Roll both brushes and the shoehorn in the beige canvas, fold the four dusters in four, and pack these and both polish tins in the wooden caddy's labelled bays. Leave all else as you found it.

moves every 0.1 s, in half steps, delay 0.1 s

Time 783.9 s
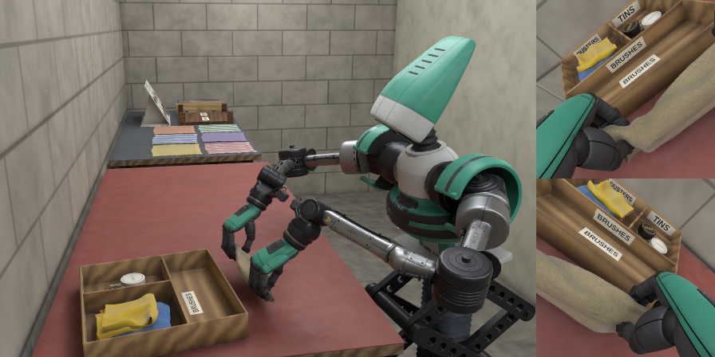C517 R482650570504599491409500459001t514542622i522558625m505558625r487552622l472554609e521611668 L499650526498599510598500521000t515453622i521442626m504447624r488449622l473447609e588615469

hold
hold
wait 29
R502494500 L500496500
R502490500 L500492500
R500486498 L500486500
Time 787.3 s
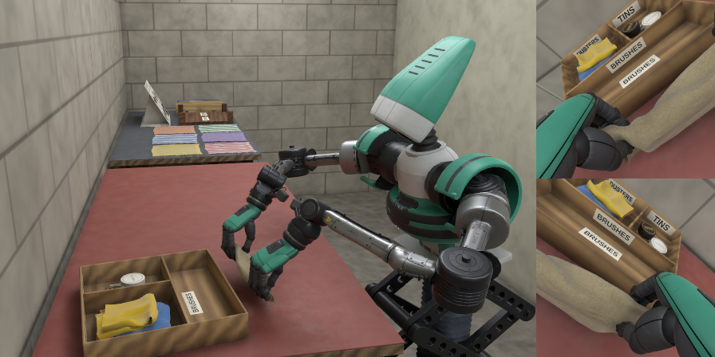C517 R482650570504599491409500459001t514542622i522558625m505558625r487552622l472554609e521610668 L499650526498599510598500521000t515453622i521442626m504447624r488449622l473447609e588615469

R500482498 L500482500
R500476498 L500478500
R500474498 L500474500
R500474500 L500474500
R500476500 L500474500
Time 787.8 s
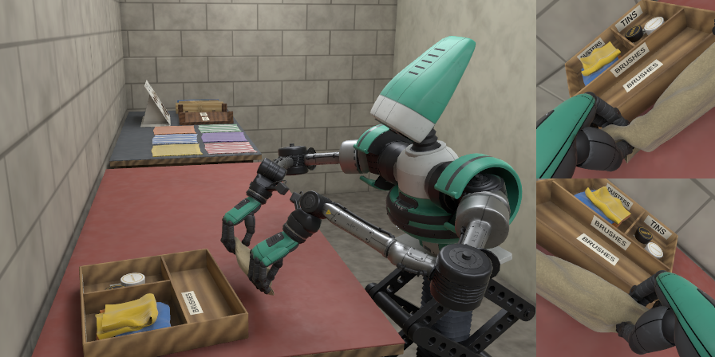C517 R482644570504599491409500459001t514542622i522558625m505558625r487552622l472554609e520608668 L499644525498599510598500521000t515453622i521442626m504447624r488449622l473447609e587613469

R498478498 L498476500
R498478498 L498480500
R496480497 L496482499
R495484497 L493482496
R491484494 L489484496
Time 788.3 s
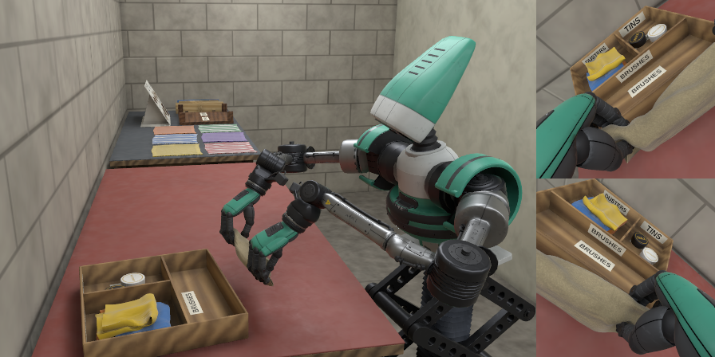C517 R481639569504599491409500459001t514542622i522558625m505558625r487552622l472554609e519607666 L498639525498599510598500521000t515453622i521442626m504447624r488449622l473447609e585611469

R487484491 L487486493
R486486491 L485486493
R484488491 L483488492
R481490492 L483490492
R482494490 L481492492
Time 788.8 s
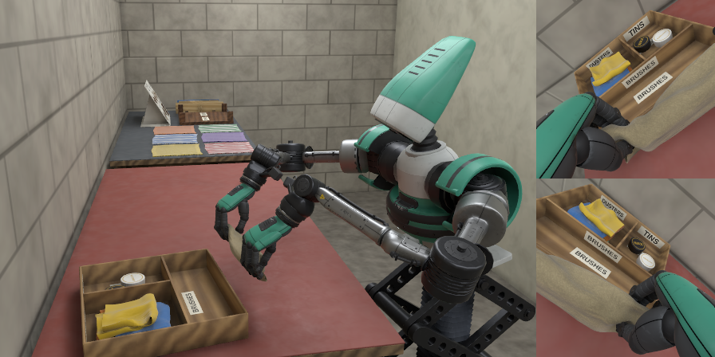C517 R477635567504599491409500459001t514542622i522558625m505558625r487552622l472554609e518606663 L494635523498599510598500521000t515453622i521442626m504447624r488449622l473447609e583610470

R482496490t504522490i498485494m500492497 L480496490
R480498490t504518493i498487496m500493498 L478498489
R476498487t504521491i498486495m500492497 L476498489
R474498487t504517493i499488495m500493497e493492482 L476498489
R474500487t504518492i499487495r500499500l500499500 L474500487
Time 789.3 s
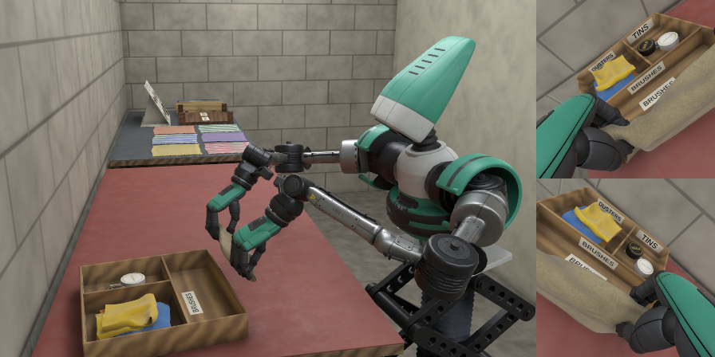C517 R471635564505599491409500459001t513541623i521558626m505557625r487552622l472554609e516605658 L487634520498599510598500521000t515453622i521442626m504447624r488449622l473447609e580610472

R474500489 L472500486e489492506
R472498488t504518493 L472500488
R472498486 L474498487
R474498487t504519492m500493497 L474498487
R476498489i500487495 L476498489
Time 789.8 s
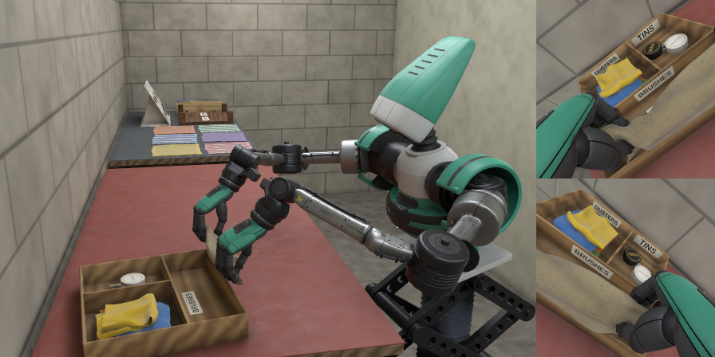C517 R463635561505599491409500459001t513541623i520557625m504557625r487551622l472553609e514605653 L480635516498599510598500521000t515453622i521442626m504447624r488449622l473447609e576608474

R477498491t504520491i500486495 L478500489
R480500490t504521491 L479500492
R482502490m500492497 L481500492
R483502492t505522490i500485494 L483500492
R485504493 L485504493
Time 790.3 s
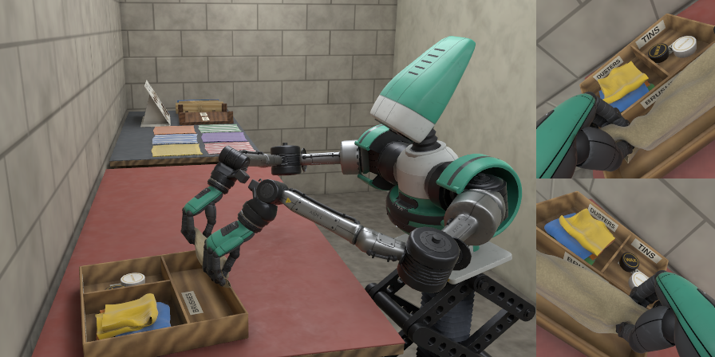C517 R457635558504599491409500459001t513541623i521557625m504557626r487551622l472553609e513604648 L474635514498599510598500521000t515453622i521442626m504447624r488449622l473447609e573608477

R485506493i499485494l500499500 L485508493
R485510493 L485510493
R485510493t504524489i498485494m501492496 L485508495
R487510493i499484494 L487508495
R491508496t504525489m501491496 L489508496
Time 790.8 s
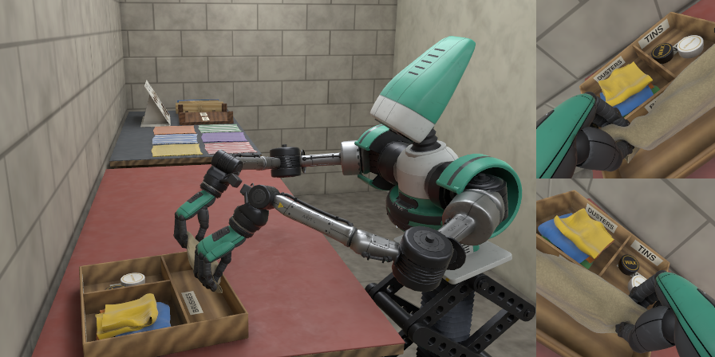C517 R452637556504599491409500459001t514541623i521557625m504556626r487551622l472552609e513605644 L469637512498599510598500521000t515453622i521442626m504447624r488449622l473447609e571609479

R495504497t505525488r500499500 L493506496
R496502497t504526488i498483493 L496502499
R498500498
hold
hold
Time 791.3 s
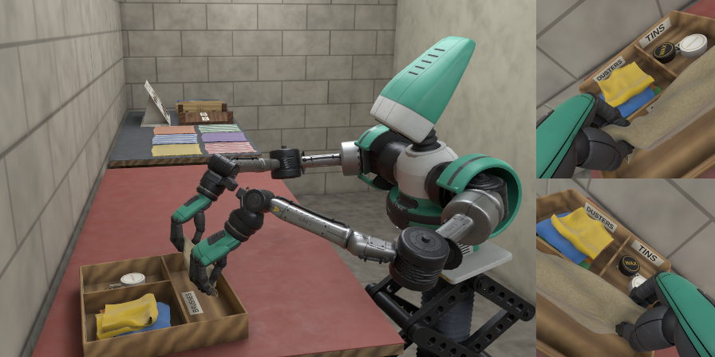C517 R451639556504599491409500459000t513541623i520557626m504557626r487550622l472552609e513606643 L468638511498599510598500521000t515453622i521442626m504447624r488449622l473447609e571609479

Rt505527487i500482493
Rm501490495
Rt505528486i500482492
Ri499482492l500499500
Rt505528486
